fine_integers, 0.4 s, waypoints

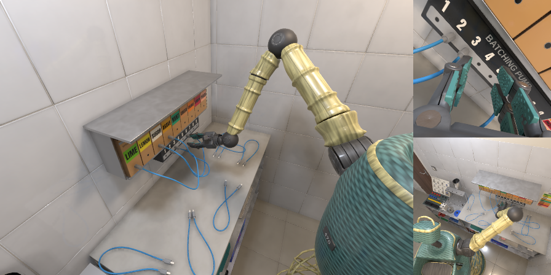R 686 -564 271, 90 -31 -31, -13 -86 49, 42. Base. Camera 501 319 919, 10 -81 -57, -99 -10 -2
68599,-56428,27129,21867,2338,14519,4235,0,0,0

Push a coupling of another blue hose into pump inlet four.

64528,-61315,27375,17537,8950,12863,4237,-9,0,-1
